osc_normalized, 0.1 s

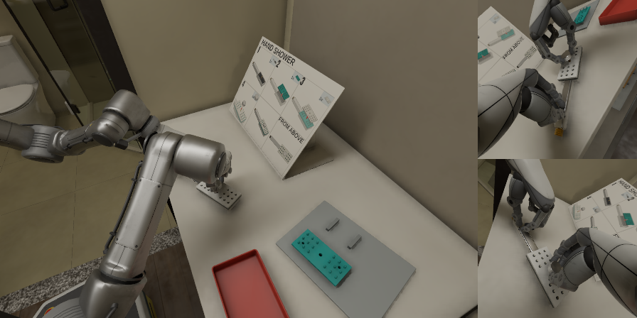R 666 -82 57, 0 1 -100, 62 79 0, 18, tips 16 33 133, 25 68 135, 7 67 135, -11 47 60. L 616 49 33, 0 0 -100, -83 55 0, 2, tips 17 -41 134, 26 -60 135, 7 -60 135, -11 -43 71. Base. Camera 521 -482 565, 34 62 -71, 85 -52 -5

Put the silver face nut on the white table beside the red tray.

[0.000, -0.002, 0.000, 0.000, 0.000, 0.000, 0.92, 0.000, 0.000, 0.000, 0.000, 0.000, 0.000, 0.000, 0.000, 0.000, 0.000, 0.000, 0.000, 0.000, 0.000, 0.000, 0.000, 0.000, 0.000, 0.90, 0.000, 0.000, 0.000, 0.000, 0.000, 0.000, 0.000, 0.000, 0.000, 0.000, 0.000, 0.000, 0.000, 0.000, 0.000]
